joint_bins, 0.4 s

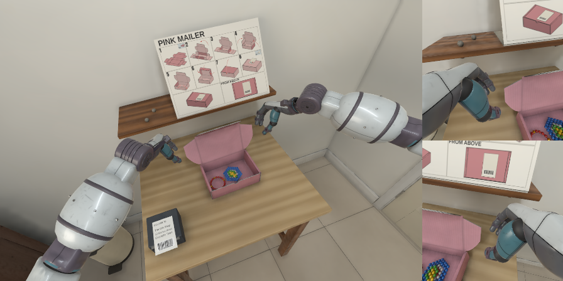R joints 93 55 -62 96 66 -54 53, 854 -256 952, 4 44 -90, 99 -10 0, 46, tips 21 24 153, 30 91 154, 6 91 155. L joints 90 47 -57 99 55 -62 62, 853 155 956, 5 -44 -90, -99 -11 0, 46, tips 22 -24 153, 30 -91 155, 6 -91 154. Torso joints 411. Base. Camera 293 122 1551, 68 -16 -71, -33 -94 -11

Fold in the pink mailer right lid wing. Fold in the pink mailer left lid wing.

127 115 125 132 98 125 171 87 128 131 128 128 125 127 128 127 128 125 111 128 128 100 121 164 90 128 125 128 128 131 128 128 130 128 129 128 128 128
